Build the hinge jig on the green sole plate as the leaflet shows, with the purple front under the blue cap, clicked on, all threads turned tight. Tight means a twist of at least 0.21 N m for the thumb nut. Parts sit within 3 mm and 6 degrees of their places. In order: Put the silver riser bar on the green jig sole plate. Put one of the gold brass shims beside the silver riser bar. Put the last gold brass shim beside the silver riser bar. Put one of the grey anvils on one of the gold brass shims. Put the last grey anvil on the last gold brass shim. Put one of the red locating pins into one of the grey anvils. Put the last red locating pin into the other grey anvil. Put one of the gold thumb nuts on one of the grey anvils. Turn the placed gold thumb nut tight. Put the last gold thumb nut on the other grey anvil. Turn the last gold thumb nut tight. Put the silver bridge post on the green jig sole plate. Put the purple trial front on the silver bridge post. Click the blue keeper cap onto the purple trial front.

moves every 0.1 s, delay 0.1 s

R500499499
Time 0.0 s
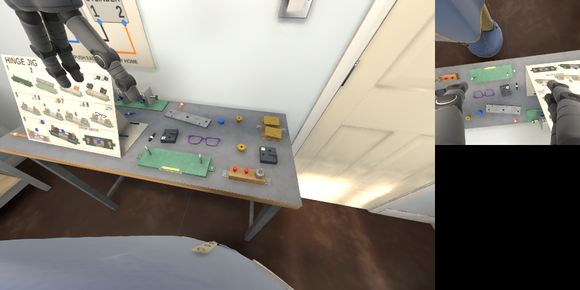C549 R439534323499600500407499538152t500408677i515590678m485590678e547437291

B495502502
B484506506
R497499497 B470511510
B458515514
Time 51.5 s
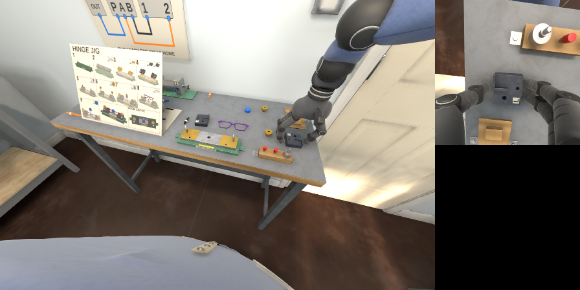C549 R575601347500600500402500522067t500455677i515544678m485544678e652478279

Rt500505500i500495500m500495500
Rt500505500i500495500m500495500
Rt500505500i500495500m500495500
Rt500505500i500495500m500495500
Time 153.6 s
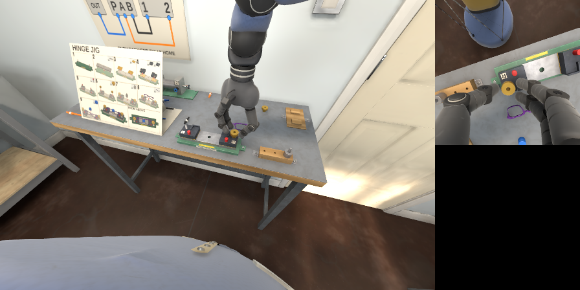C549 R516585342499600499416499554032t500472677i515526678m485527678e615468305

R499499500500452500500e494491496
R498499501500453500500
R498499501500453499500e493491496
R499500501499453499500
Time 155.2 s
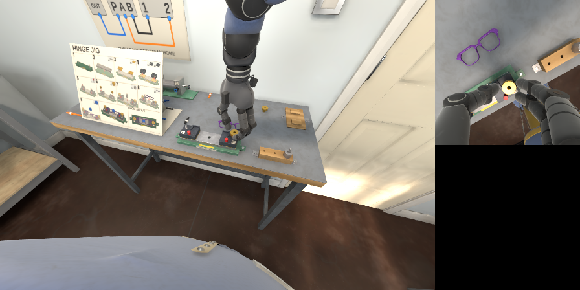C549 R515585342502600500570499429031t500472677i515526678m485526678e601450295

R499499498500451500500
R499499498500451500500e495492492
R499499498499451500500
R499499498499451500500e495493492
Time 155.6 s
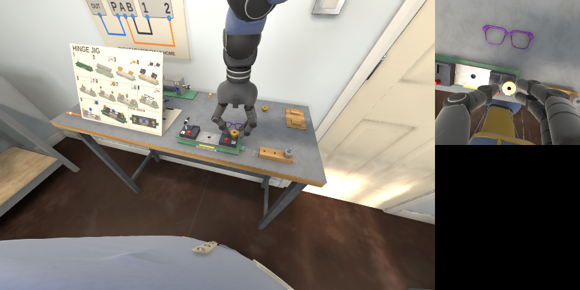C549 R514585342501600502600499495031t500472677i515526678m485526678e598446291

R500499498500451500500
R499499498500451500500e496492492
R500499499499451500500
R500499499499451500500e495493493
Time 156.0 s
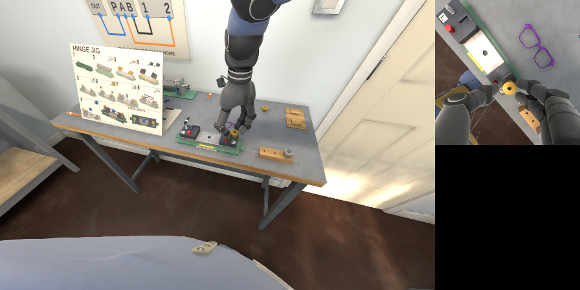C549 R515585341500600502577499564031t500472677i515526678m485526678e596442288

R500500499500452500500
R500501499500459500500
R500502500500468500500
R500501500500482500500e497499499
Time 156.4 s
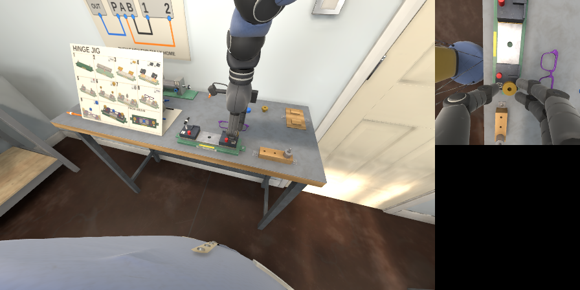C549 R515586341499600501522499598031t500472677i515526678m485526678e593439285

R499500500
hold
hold
Rt500504500i500496500m500495500
Rt500505500i500495500m500494500
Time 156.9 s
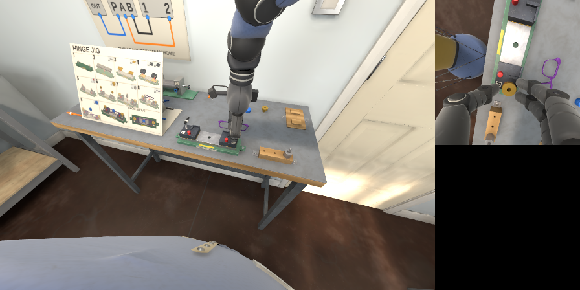C549 R515586341499600501512499599031t500472677i515526678m485526678e593439284

R499499499500501500500t500505500
Rt500505500i500495500m500494500
R498499499500501500500t500505500i500495500m500499499
R498499499500503500500t500502500i500499500m500497499
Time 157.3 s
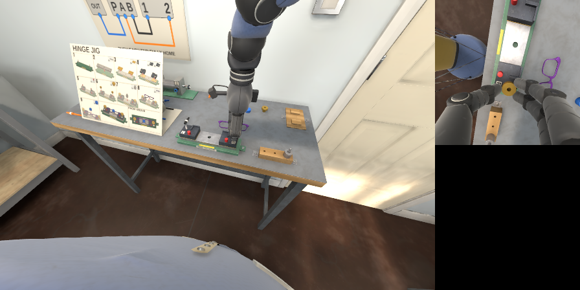C549 R515586341499600501513499599021t500477677i515522678m485521679e593439284

R498500499500513500500t500506497i500496498m500494497
R498500500500525500500t500509496i500493497m500490497
R498499500500537500500t500510496i500492497m500489497e504506506
R498499500501545499500t500510496
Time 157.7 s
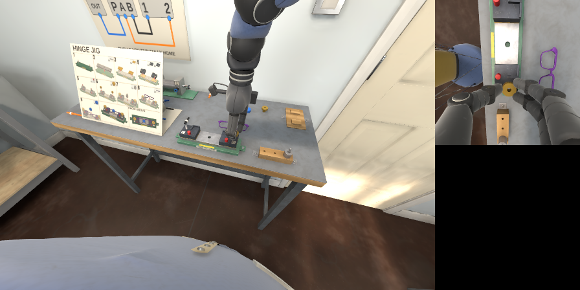C549 R515586341499600501538499592019t500479676i515520678m485521678e594440286

R497499499501548499500m500490497
R498499500500549500500e507509509
R498499500500550501500
R498498500501550500500
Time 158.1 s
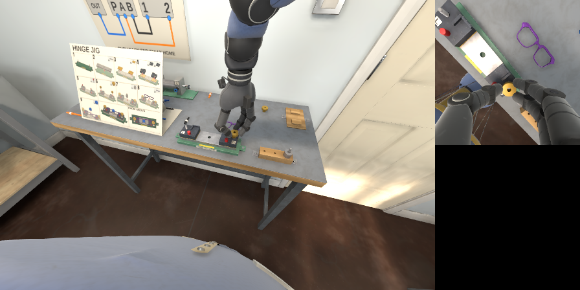C549 R515586342500600502590499544018t500479676i515520678m485521678e596443289

R498499500501549500500e505508509
R498499500500549500500
R498498500500549500500
R498499500500549500500e505510508
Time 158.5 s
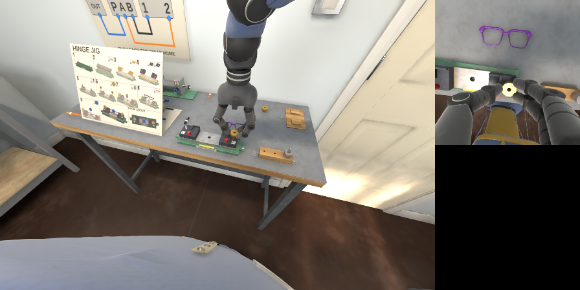C549 R515587342501600501596499471018t500479676i515520678m485521678e599447293

R498499500501549500500
R498498499501549500500
R499498500500549500500e507511509
R499498500500549500500
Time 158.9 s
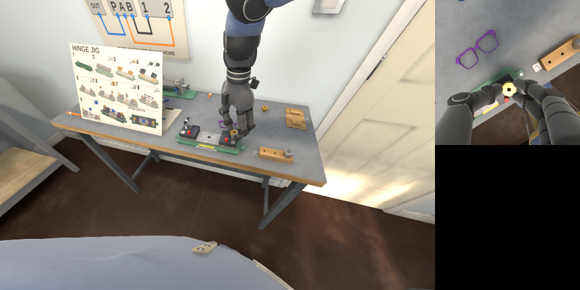C549 R515586343502600501551500414018t500479676i515520678m485520678e602451296

R498498499500549500500e508511508
R499498499501549500500
R499498499501549500500e509511507
R499498499500550500500
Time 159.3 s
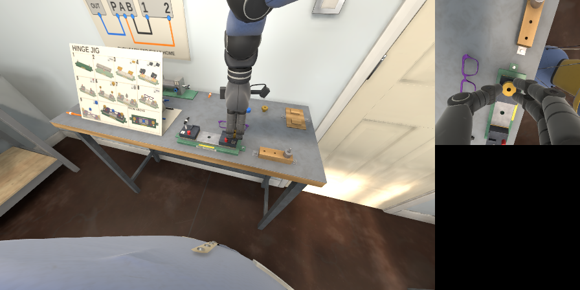C549 R515586343501600500481500402018t500479676i515520678m485520678e605456299

R498498499500550500500e509512507
R498498499500549500500
R498498499500548500500e509511506
R498498499501547500500
